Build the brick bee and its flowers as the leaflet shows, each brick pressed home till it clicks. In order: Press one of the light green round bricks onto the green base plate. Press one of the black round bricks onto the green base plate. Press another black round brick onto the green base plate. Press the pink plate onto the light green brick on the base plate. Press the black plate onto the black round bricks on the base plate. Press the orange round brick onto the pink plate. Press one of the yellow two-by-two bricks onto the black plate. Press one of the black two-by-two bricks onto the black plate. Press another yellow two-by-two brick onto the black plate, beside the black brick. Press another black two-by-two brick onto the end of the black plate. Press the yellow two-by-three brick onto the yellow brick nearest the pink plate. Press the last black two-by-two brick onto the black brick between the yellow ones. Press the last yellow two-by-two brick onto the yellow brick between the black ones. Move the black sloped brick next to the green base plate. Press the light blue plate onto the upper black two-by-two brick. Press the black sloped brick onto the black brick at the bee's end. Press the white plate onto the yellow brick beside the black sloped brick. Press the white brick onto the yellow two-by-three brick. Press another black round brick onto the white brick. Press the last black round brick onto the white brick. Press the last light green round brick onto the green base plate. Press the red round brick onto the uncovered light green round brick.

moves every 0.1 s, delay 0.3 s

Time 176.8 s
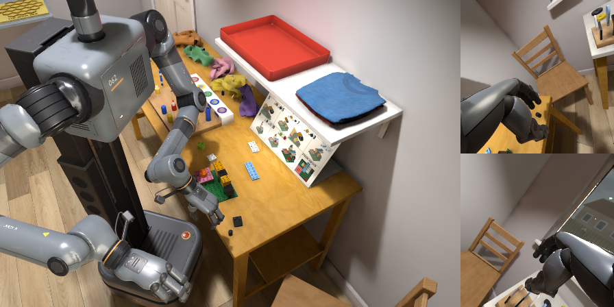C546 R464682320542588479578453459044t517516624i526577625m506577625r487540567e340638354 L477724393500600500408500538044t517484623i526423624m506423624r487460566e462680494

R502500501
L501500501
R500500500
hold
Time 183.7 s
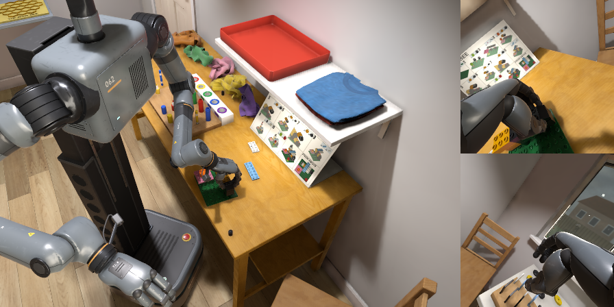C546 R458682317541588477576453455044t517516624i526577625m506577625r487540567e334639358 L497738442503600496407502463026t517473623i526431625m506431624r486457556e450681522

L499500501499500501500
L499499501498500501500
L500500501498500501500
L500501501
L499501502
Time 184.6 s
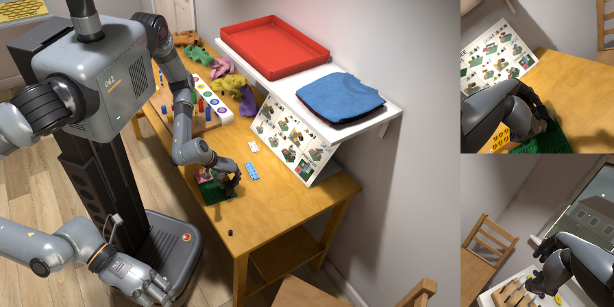C546 R458682317541588477576453455044t517516624i526577625m506577625r487540567e334639358 L497738443502600494407500463026t517473623i526431625m506431624r486457556e450681523

L502501499t503478493m500510497e504499499
L502501500e504499501
L502502502
L501502501
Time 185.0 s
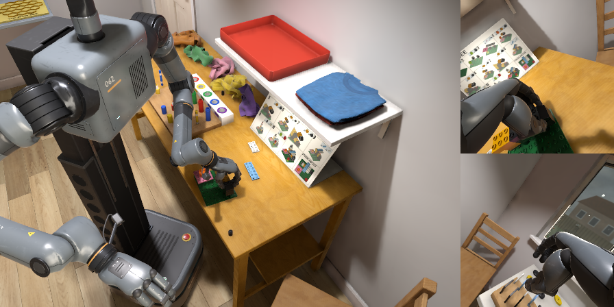C546 R458682317541588477576453455044t517516624i526577625m506577625r487540567e334639358 L497738442502600494407500463026t517474623i526431625m506431624r486457556e450681523

L499504500
L499510500
L499516500
L499517500
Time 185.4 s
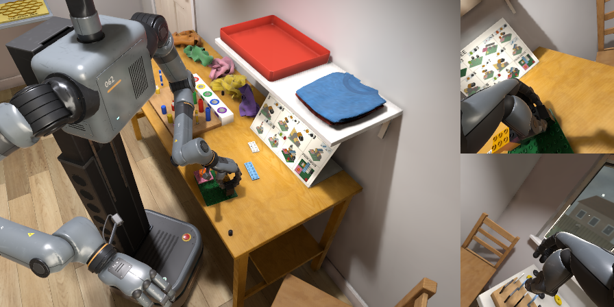C546 R458682317541588477576453455044t517516624i526577625m506577625r487540567e334639358 L497738442502600494407500463026t517474623i526431625m506431624r486457556e451681523

L499511500t503476492i499512497
L499500500t503475492m500511497
L499495501t502482495i499510498m500509498
L500496501i499507498r500500501
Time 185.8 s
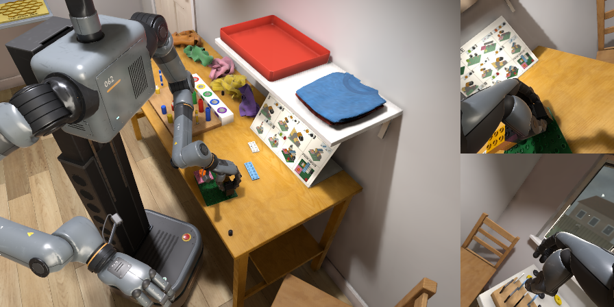C546 R458682317541588477576453455044t517516624i526577625m506577625r487540567e334639358 L497741442503600494407500462022t517471622i525433624m506432623r486457556e450681523

L501497500
L500499500t501494498i500501500m500504498
Lt500499500i500499501m500501500
Lt500503501i500497501m500499501r500500499
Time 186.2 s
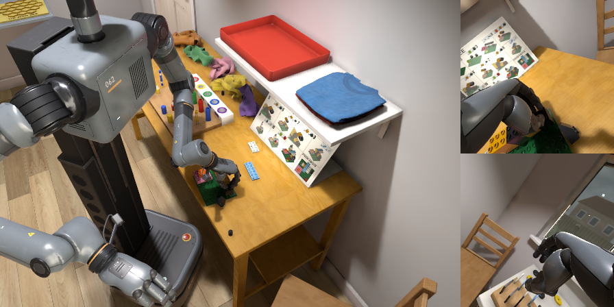C546 R458682317541588477576453455044t517516624i526577625m506577625r487540567e334639358 L497739442502600494407500463008t518462621i525439623m506436623r486457557e450681523

Lt499506501i500495501m500497501
Lt499507502r500501501
Lt499508502i500497501m500498501r500502510
Lt500511502i501493501m500494501
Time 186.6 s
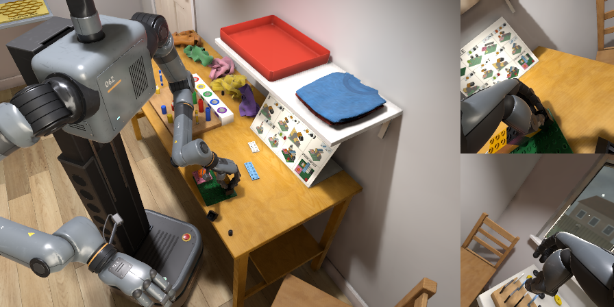C546 R458682317541588477576453455044t517516624i526577625m506577625r487540567e334639358 L497739442502600494407500463010t518463621i525437624m506436623r486457557e450681523

Lt500514501i501489501m500489501
hold
hold
hold
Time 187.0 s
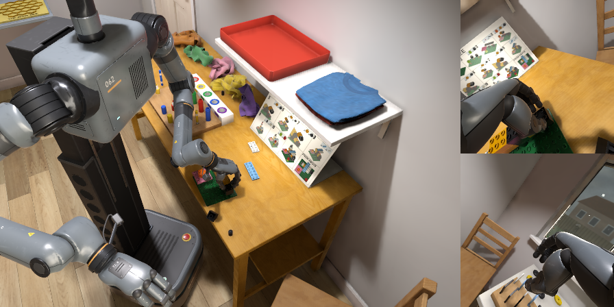C546 R458682317541588477576453455044t517516624i526577625m506577625r487540567e334639358 L497739442502600494407500463027t517474624i526431625m506431625r487460565e450681523

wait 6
L500499500
L500496500
L500492500
L500487500e503498502
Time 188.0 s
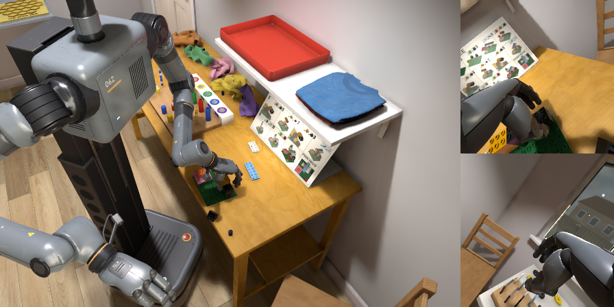C546 R458682317541588477576453455044t517516624i526577625m506577625r487540567e334639358 L497739442502600494407500463043t517483624i526423625m506423625r487459566e450681523

L500482501e504498502
L503483501501500499500
L506489503503500498500
L509495503504500496500
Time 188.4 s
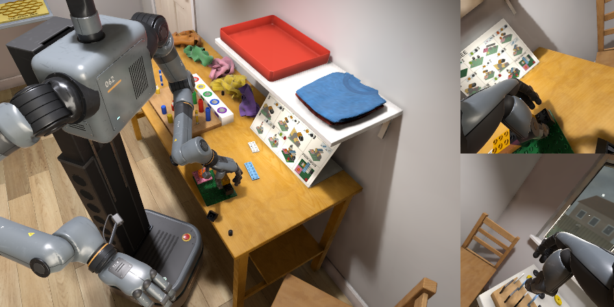C546 R458682317541588477576453455044t517516624i526577625m506577625r487540567e334639358 L497736442502600494407500462043t517483624i526423625m506423625r487459566e450681523

L512499504506500495500
L511501504506500495500
L509502503505499496500
L506501502502500497500
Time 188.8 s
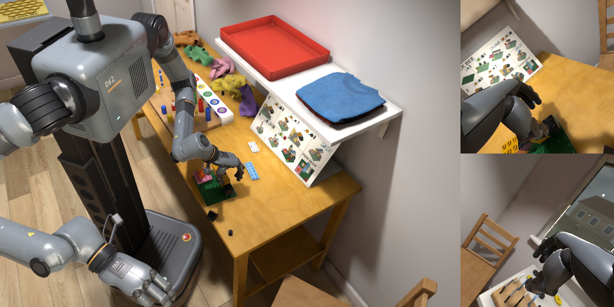C546 R458682317541588477576453455044t517516624i526577625m506577625r487540567e334639358 L499730443505600497407504463043t517483624i526423625m506423625r487459566e452680523

L502501501501500499500
hold
L500500500
hold
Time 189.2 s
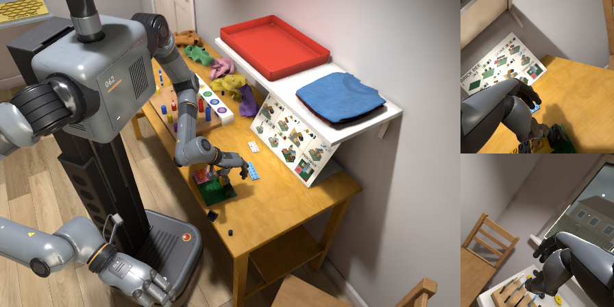C546 R458682317541588477576453455044t517516624i526577625m506577625r487540567e334639358 L504731445512599504408512463043t517483624i526423625m506423625r487459566e454680522

hold
L500504500
L500509500
L499514500
L499517500
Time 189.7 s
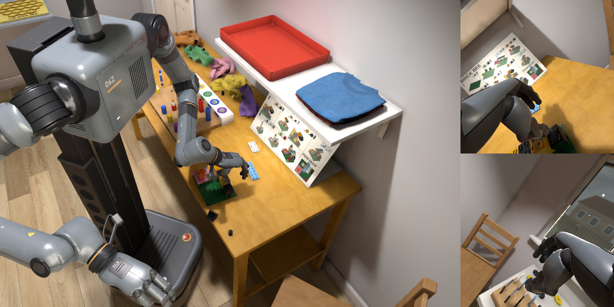C546 R458682317541588477576453455044t517516624i526577625m506577625r487540567e334639358 L504732445511599504408512463043t517483624i526423625m506423625r487459566e454681521

L500512500
L500502500
L500490500e504498503
L500481501e505497504
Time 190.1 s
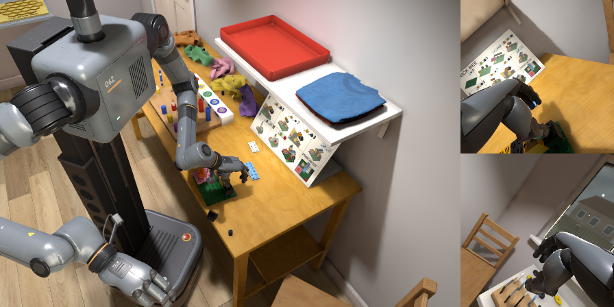C546 R458682317541588477576453455044t517516624i526577625m506577625r487540567e334639358 L503737445511599504408512463043t517483624i526423625m506423625r487459566e453681521

L500483501
L500491500
hold
hold
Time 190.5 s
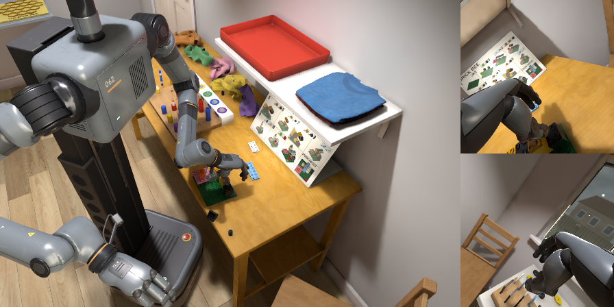C546 R458682317541588477576453455044t517516624i526577625m506577625r487540567e334639358 L503732445511599504408512463043t517483624i526423625m506423625r487459566e455680521

hold
L514499497499501501500
L529499494498502503500
L541503492498503506500
L544508492498504507500e523494491
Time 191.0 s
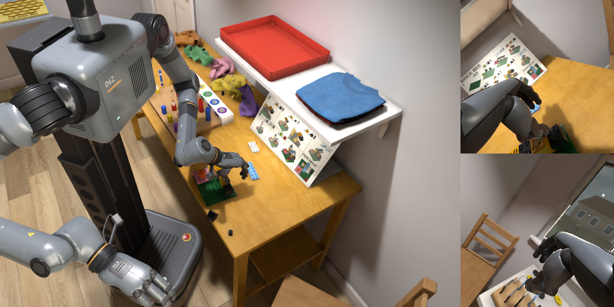C546 R458682317541588477576453455044t517516624i526577625m506577625r487540567e334639358 L504731445511599504408512463043t517483624i526423625m506423625r487459566e456680521

L539508493498504506500e522493492
L529505495498503504500
L515502497
hold
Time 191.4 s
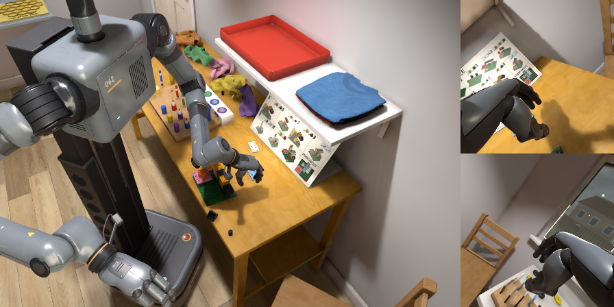C546 R458682317541588477576453455044t517516624i526577625m506577625r487540567e334639358 L519733442504600501406504466043t517483624i526423625m506423625r487459566e462679518

hold
hold
hold
Lt500504500i500496500m500504498
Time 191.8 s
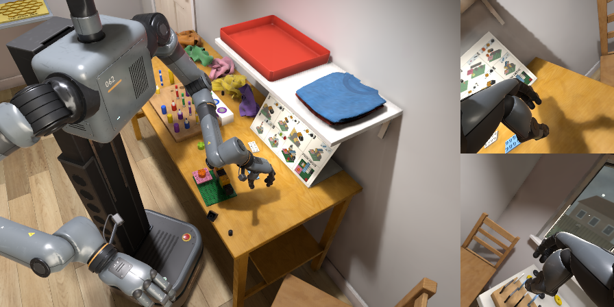C546 R458682317541588477576453455044t517516624i526577625m506577625r487540567e334639358 L526734440500600500405500469043t517483624i526423625m506423625r487459566e466677516

Lt500513501i501486501m500520487
Lt500522500i502479500m500528472
Lt500524498i502480499m500527459
Lt500518497i501486498m500514465
Li501492498m500505482
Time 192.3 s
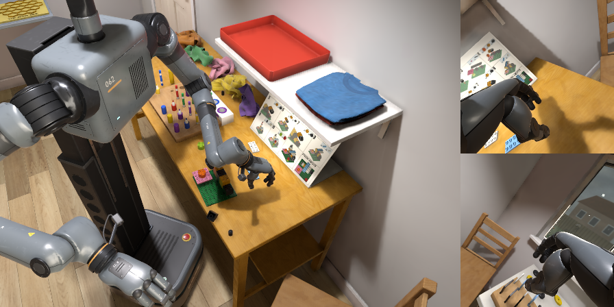C546 R458682317541588477576453455044t517516624i526577625m506577625r487540567e334639358 L526734441500600500405500469047t517487624i527418626m506430621r487459566e466677516

Lm500502493
Lm500500497
B500500501
Lm500499498 B500500510
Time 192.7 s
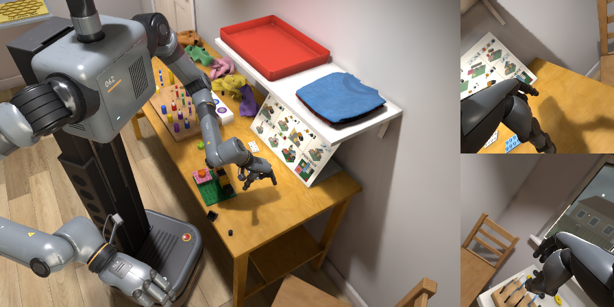C546 R458682317541588477576453455044t517516624i526577625m506577625r487540567e334639358 L526734441500600500405500469069t516512622i529396624m506456578r487459566e466677516

B500500527
R501500501 L500501501 B500500546
L501501502 B500500559
R502499502 B500500564
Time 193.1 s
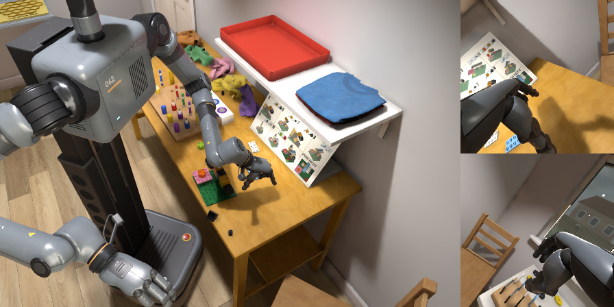C546 R460682318541588477577453456044t517516624i526577625m506577625r487540567e337639356 L526734443500600500406500467069t516513622i529398625m506456575r487459566e464677518

B500500561
B500500552
B500500537
R499500499 B500500518
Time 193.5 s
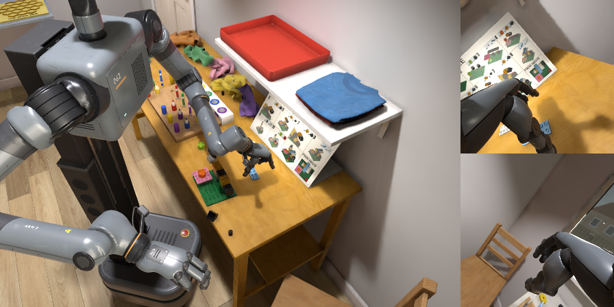C546 R480682330544588484582453468044t517516624i526577625m506577625r487540567e350639349 L527734462500600500412500453070t516513622i529398625m506456575r487459566e455677527

hold
R499500498 L500500498
hold
hold
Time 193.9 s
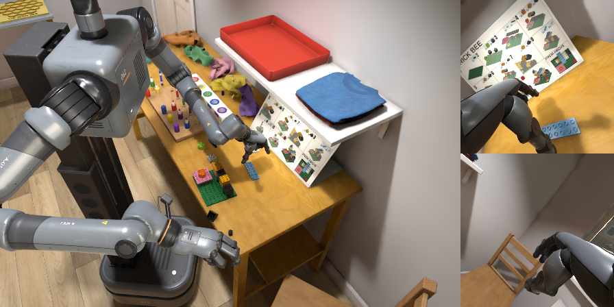C546 R494682340546588489586453478044t517516624i526577625m506577625r487540567e363639344 L525734478500600499418500443070t516513622i529398625m506456575r487459566e445677533

R500500501
L500499501
hold
hold
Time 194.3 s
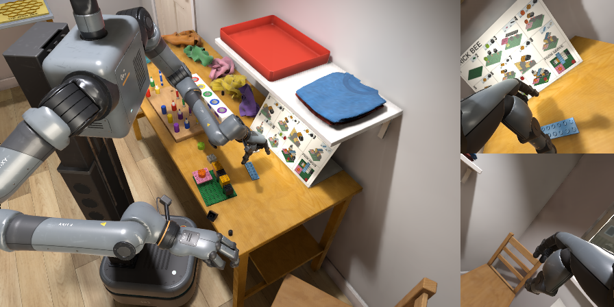C546 R493682339546588489585453478044t517516624i526577625m506577625r487540567e362639344 L525734477500600500417500444070t516513622i529398625m506456575r487459566e446677533

L497507498t500499501i500499500
L494516497t500494502i499505500
L493526497t500489502i499510500
L493532497500500499500t500489501i499512499
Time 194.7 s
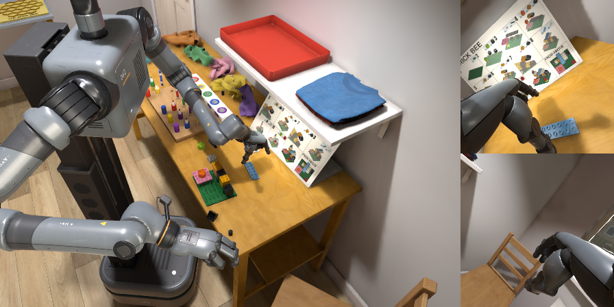C546 R493682339546588489585453478044t517516624i526577625m506577625r487540567e362639344 L525734477501600500417500444070t516513622i529398625m506456575r487459566e446678532

L493528496t500489499i499511493
L495520497t500490494i499512486
L498510499t500488488i499511486
L499504499500500500500t500488486i499510491
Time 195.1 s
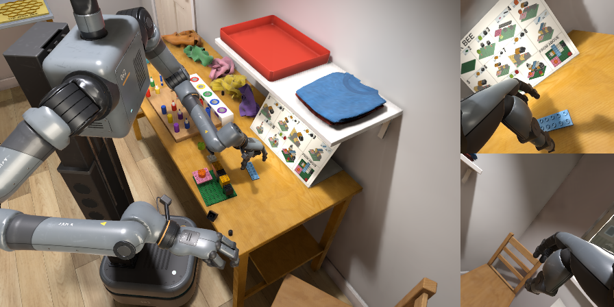C546 R493682340546588489585453478044t517516624i526577625m506577625r487540567e362639344 L521746475501600500417501444052t517502624i528410624m506456575r487459566e443680529

L499501500t500490489i499510496
Lt500490494i499510499
Lt500490498i499505500
Lt501495499i500504500
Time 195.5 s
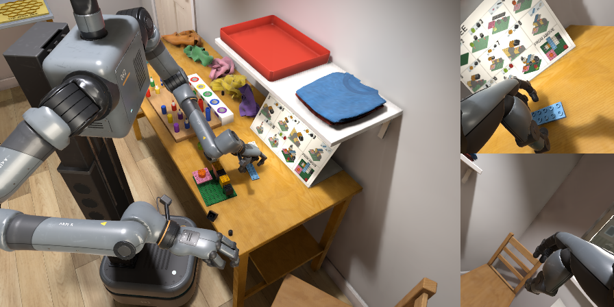C546 R493682340546588489585453478044t517516624i526577625m506577625r487540567e362639344 L521750475501600500417501444029t517486611i527425610m506456575r487459566e443680528

hold
Lt500499500i500502500
Lt500498500
Lt500497500
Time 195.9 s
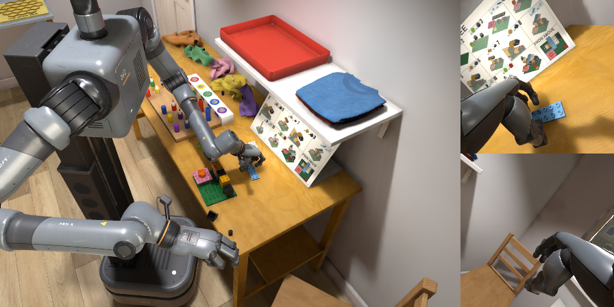C546 R493682340546588489585453478044t517516624i526577625m506577625r487540567e362639344 L520750475501600500417501444016t517477607i526433609m506456575r487459566e443680528

Lt500500499i500501500
Lt500497499i500504498m500500499r500500499
Lt500500501i500501499m500501500r500501500
Lt500497500i500502499m500500499r500500499
Lt500500501i500498501m500500501r500500501
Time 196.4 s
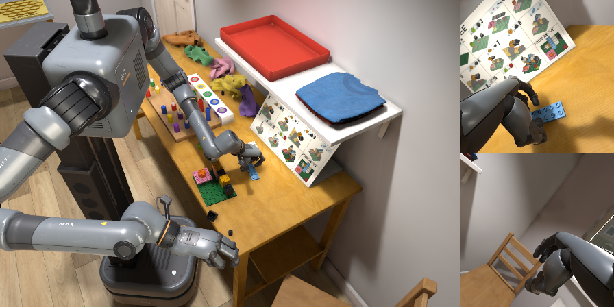C546 R493682340546588489585453478044t517516624i526577625m506577625r487540567e362639344 L520750475501600500417501444013t518475607i526434609m506456575r487459566e443680528

Li500498501
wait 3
L500505501
L501510501500499499500e503499499
L501508500
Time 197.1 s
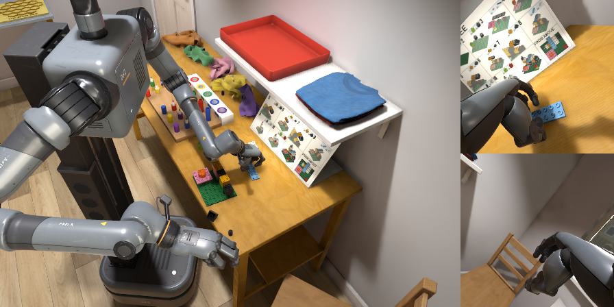C546 R493682340546588489585453478044t517516624i526577625m506577625r487540567e362639344 L520750475501600500417501444011t517473608i526435609m506456575r487460567e443680528

hold
hold
L499500500
hold
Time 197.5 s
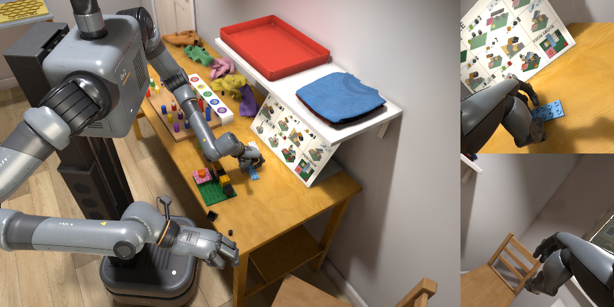C546 R493682340546588489585453478044t517516624i526577625m506577625r487540567e362639344 L521753475502600500418502443011t517473608i526435609m506456575r487460567e444680528

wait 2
L500501500
L499502500
L499504500
L500505500
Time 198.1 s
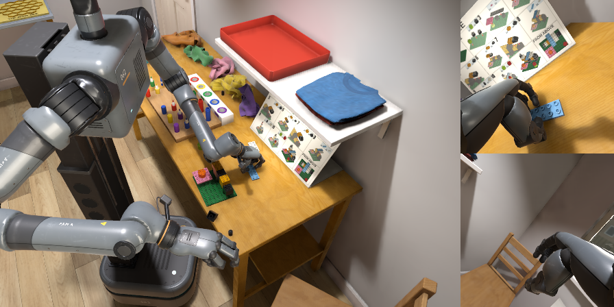C546 R493682340546588489585453478044t517516624i526577625m506577625r487540567e362639344 L521753475502600500418502443011t517473608i526435609m506456575r487460567e444680528

L500504500
hold
hold
Lt500495500i500505501
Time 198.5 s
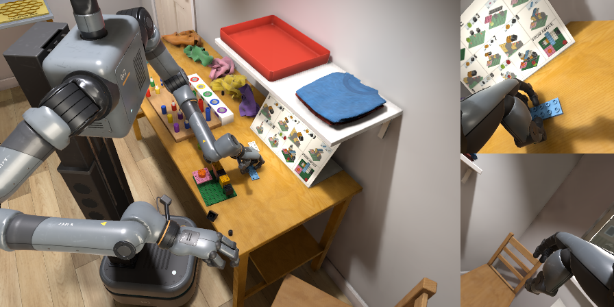C546 R493682340546588489585453478044t517516624i526577625m506577625r487540567e362639344 L520754475502600500418502443011t517473608i526435609m506456575r487460567e443680527

hold
Lt500500499
Lt500498498i500502498m500500499r500500499
Lt501496498i500502498m500500497r500500497
Lt501495498
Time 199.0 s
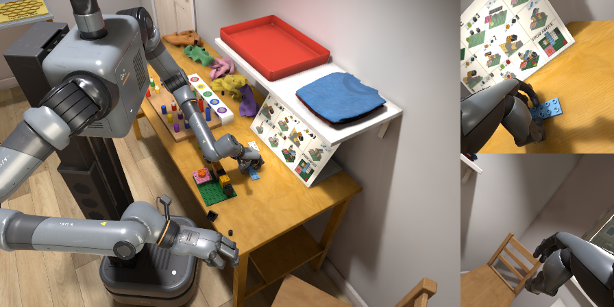C546 R493682340546588489585453478044t517516624i526577625m506577625r487540567e362639344 L520754475502600500418502443010t517473609i525436610m506456575r487460567e443680527

Lt501496499m500500497r500500497
Lm500500497r500500497
hold
Lm500500497r500500497
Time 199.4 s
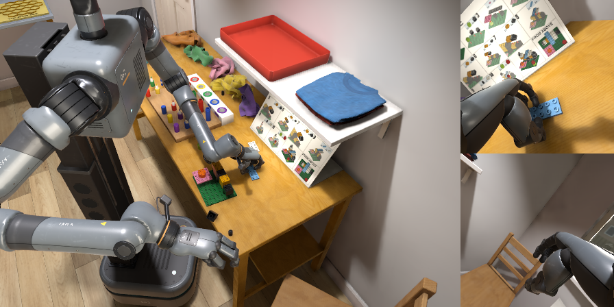C546 R493682340546588489585453478044t517516624i526577625m506577625r487540567e362639344 L520755475502600500418502443010t517473608i526436609m506456572r487459564e443680527

hold
L501499501
L501497501
L500495500
L500494500
